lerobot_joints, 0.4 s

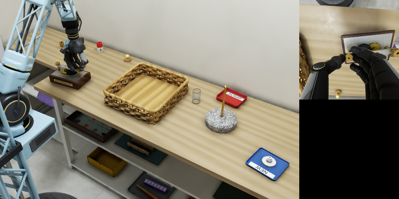R joints 11 33 33 111 -26 43 -47, 646 157 917, 0 0 -100, 10 99 0, 19, tips 0 -22 175, 30 13 176, 0 20 178, -30 14 176. Torso joints 468. Base. Camera -546 -991 1887, 69 40 -60, 49 -87 -2
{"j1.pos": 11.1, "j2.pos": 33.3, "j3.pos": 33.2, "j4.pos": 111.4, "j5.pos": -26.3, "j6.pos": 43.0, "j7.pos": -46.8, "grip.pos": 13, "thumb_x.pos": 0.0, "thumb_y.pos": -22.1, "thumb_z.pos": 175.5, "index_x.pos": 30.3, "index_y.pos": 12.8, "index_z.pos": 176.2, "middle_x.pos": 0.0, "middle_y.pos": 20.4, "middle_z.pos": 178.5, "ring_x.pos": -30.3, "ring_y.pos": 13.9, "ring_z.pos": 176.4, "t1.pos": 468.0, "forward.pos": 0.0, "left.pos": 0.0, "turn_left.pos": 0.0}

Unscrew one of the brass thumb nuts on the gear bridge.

{"j1.pos": 19.0, "j2.pos": 36.8, "j3.pos": 44.1, "j4.pos": 111.7, "j5.pos": -35.8, "j6.pos": 45.7, "j7.pos": -85.7, "grip.pos": 3, "thumb_x.pos": 0.0, "thumb_y.pos": -15.4, "thumb_z.pos": 173.1, "index_x.pos": 30.3, "index_y.pos": 13.6, "index_z.pos": 176.3, "middle_x.pos": 0.0, "middle_y.pos": 13.3, "middle_z.pos": 176.4, "ring_x.pos": -30.3, "ring_y.pos": 12.9, "ring_z.pos": 176.4, "t1.pos": 467.9, "forward.pos": 0.0, "left.pos": 0.0, "turn_left.pos": 0.0}
